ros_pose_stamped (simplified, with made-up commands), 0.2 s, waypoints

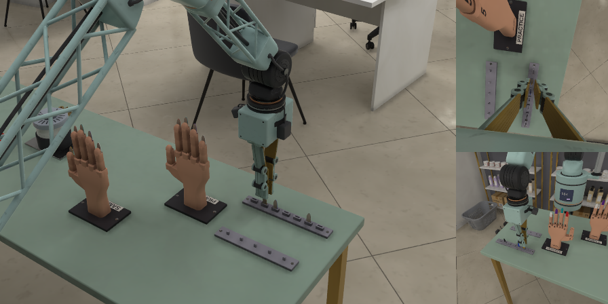R 891 -57 908, -1 1 -100, 100 0 -1, 13. Camera -165 -738 1869, 66 50 -56, 58 -81 -3
pose: {position: {x: 0.8907, y: -0.0567, z: 0.9080}, orientation: {x: -0.708, y: -0.706, z: 0.003, w: 0.007}}
gripper: {position: 0.0130}

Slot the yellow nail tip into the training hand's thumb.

pose: {position: {x: 0.8900, y: -0.0559, z: 0.8960}, orientation: {x: -0.708, y: -0.706, z: 0.000, w: 0.001}}
